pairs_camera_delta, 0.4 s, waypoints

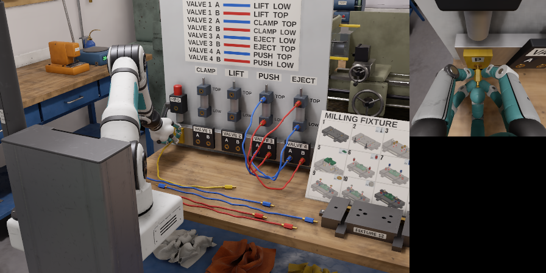R -132 13 1931, 36 39 85, 27 82 -50, 22, tips 0 -24 147, 24 -8 147, 6 9 145, 12 -17 93, -11 -2 145. Base. Camera 799, -3 -93 -38

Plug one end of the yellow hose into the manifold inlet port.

position x=+3 y=-4 z=+5 rotation rx=+0.1 ry=+0.0 rz=+0.0 grip=-15 thumb thumb_x=+0 thumb_y=+0 thumb_z=+0 index index_x=+0 index_y=+0 index_z=+0 middle middle_x=-8 middle_y=-8 middle_z=-7 ring ring_x=+0 ring_y=+0 ring_z=+1 little little_x=+10 little_y=+5 little_z=-7 | base forward=+0 left=+0 turn_left=+0.0
